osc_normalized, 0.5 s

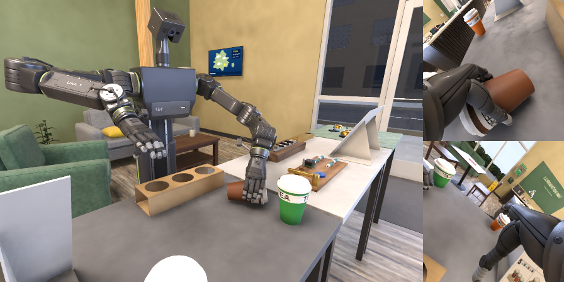R 532 -266 196, 26 4 -97, 95 17 26, 81, tips 13 -31 89, 18 110 90, 3 110 91, -11 111 88, -26 105 70. L 595 35 41, -16 -7 -99, -64 77 5, 73, tips 13 12 102, 18 -72 105, 3 -74 105, -11 -75 102, -24 -90 85. Base. Camera 1048 -441 387, -78 57 -26, 59 81 0

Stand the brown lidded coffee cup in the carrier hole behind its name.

[0.000, 0.000, 0.000, 0.000, 0.000, 0.000, -1.00, 0.000, 0.000, 0.000, 0.000, 0.000, 0.000, 0.000, 0.000, 0.000, 0.000, 0.000, 0.000, 0.000, 0.000, 0.000, 0.000, 0.000, 0.000, 0.000, 0.000, 0.000, -0.31, 0.013, -0.298, 0.000, -0.005, 0.103, -0.019, 0.000, 0.029, -0.012, 0.006, 0.056, 0.001, 0.000, 0.012, 0.004, 0.000, 0.000, 0.000]
